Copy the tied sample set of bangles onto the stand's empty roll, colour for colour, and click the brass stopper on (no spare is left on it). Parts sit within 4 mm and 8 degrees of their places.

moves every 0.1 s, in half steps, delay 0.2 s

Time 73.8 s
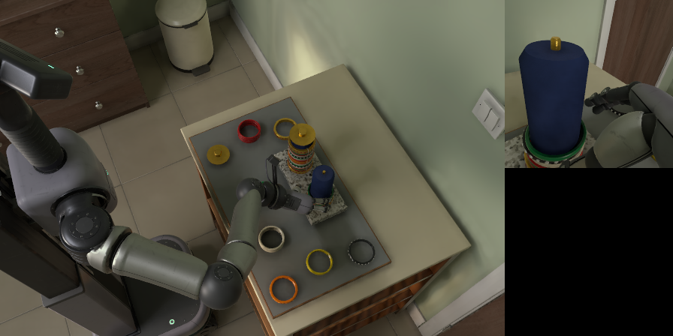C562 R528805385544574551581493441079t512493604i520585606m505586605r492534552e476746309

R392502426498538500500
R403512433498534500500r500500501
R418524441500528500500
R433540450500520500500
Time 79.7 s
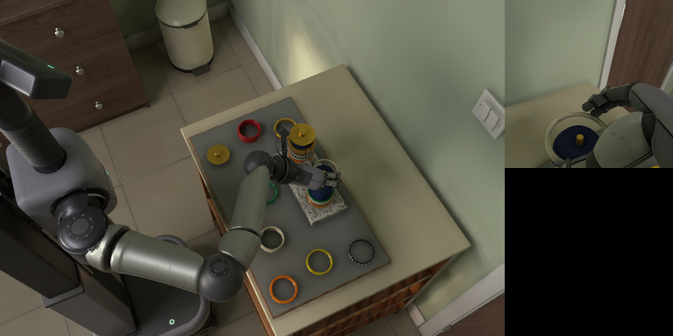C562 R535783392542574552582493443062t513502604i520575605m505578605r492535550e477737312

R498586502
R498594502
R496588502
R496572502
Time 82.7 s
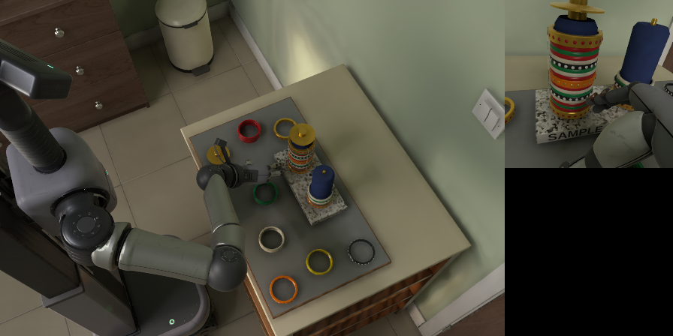C562 R497809414519574564597493479081t512492604i520586605m506587605r492534555e479752323

R457518618500480500500
R465520599
R476522576
R485516545
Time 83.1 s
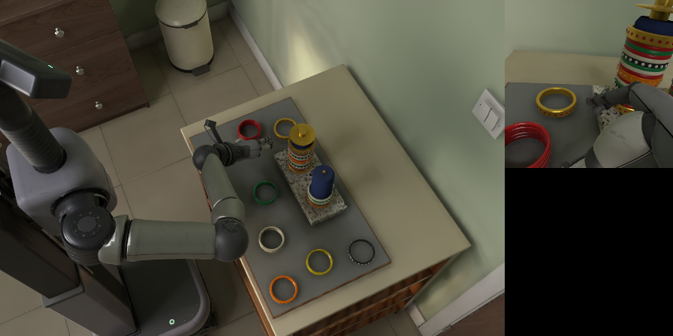C562 R488812435509575566600493494081t512492604i520586605m506587605r492534555e478755339

hold
hold
hold
hold
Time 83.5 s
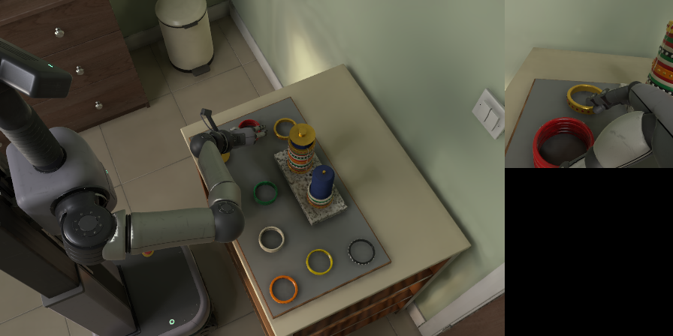C562 R485815444508575566600493496081t512492604i520586605m506587605r492534555e476758349

R501508508
R502516516502500500500
R502524522
R502526522
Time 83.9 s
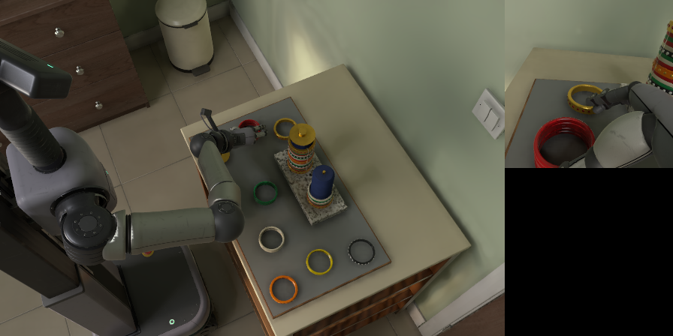C562 R485815445508575566600493496081t512492604i520586605m506587605r492534555e476758349

R500518516
hold
hold
hold
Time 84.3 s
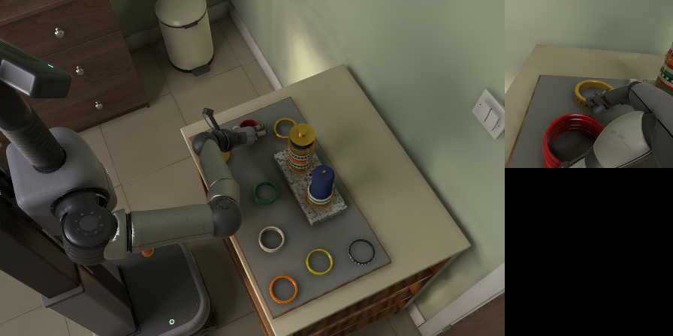C562 R486819448508574567600493496081t512492604i520586605m506587605r492534555e475761353

Rt500506501i500497500m500496500
Rt500507501i500490500m500489500
hold
Rt500504500i500497500m500496500
Rt500503500i500498500m500498500
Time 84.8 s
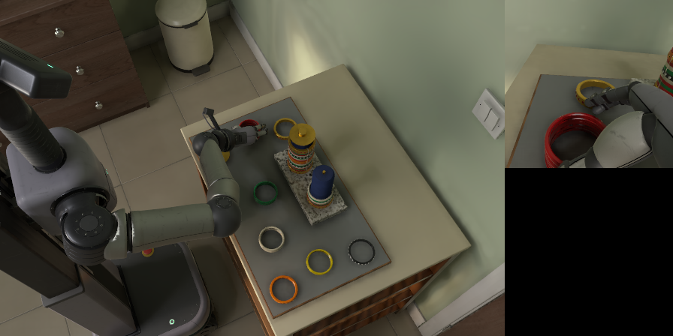C562 R486820449508574567600493496074t513496605i520582606m506583606r492534555e474761353

Rt500503500
Rt500500499i500501500m500500499
Rt500504501i500501500m500498500r500500499
Ri499500500m500497500r500500497
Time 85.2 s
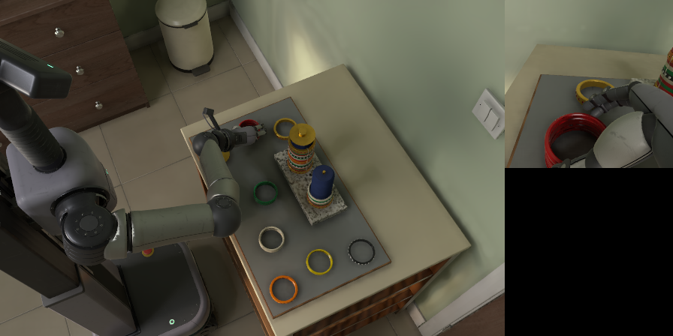C562 R486820449508574567600493496065t513500605i520576606m506578606r492534555e474761353

Rt500506501i500497500m500496500
R500494498
R501478492m500496500r500500498
R504460480r500500498
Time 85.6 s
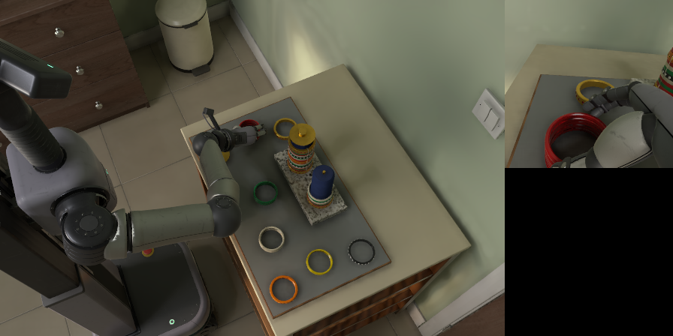C562 R486820449508574567600493496063t513501605i520576606m505578605r492534553e474761353

R511438459500504500500m500495500
R519426434500508500500t499504500r500501498e526458430
R526418412500514500500e524456414
R532420397500520500500
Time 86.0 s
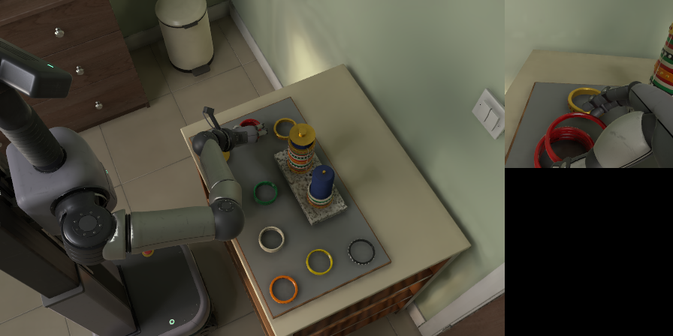C562 R487813444508574567600493495063t513501605i520575606m505578605r492534551e476757349

R532424391500524500500
R534428389500528500500
R540428392500530500500
R548428395498532500500e493462415
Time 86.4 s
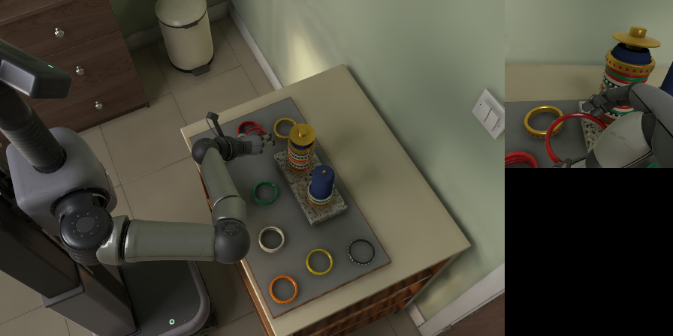C562 R493800427516574566598493484063t512501605i520575606m505577605r492535549e480750334

R557430402498532502500e489464420
R562434410498532502500e486470426
R571438423500528500500
R577444438500526500500
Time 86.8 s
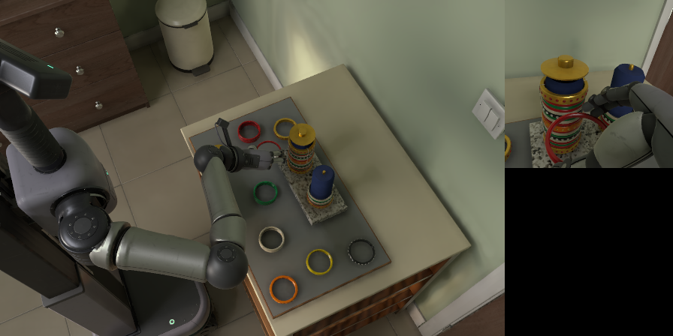C562 R502788409527574561594494466063t512501605i520575606m505577605r492535549e479743320

R588452447500524500500
R597460456500524500500
R599476463498520498500
R594494470498518498500
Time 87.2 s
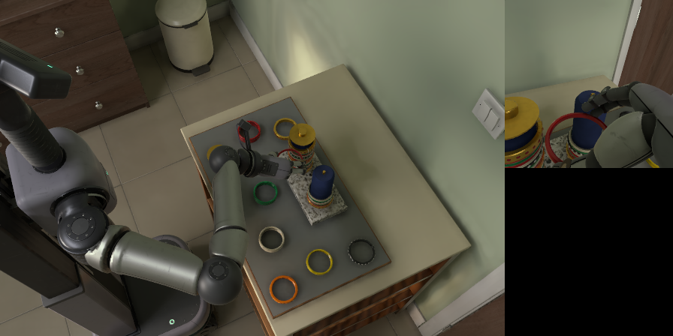C562 R516779398536574556588494452063t512501605i520575606m505577605r492535549e477738311

R579510479
R562520487500508500500
R539518492
hold
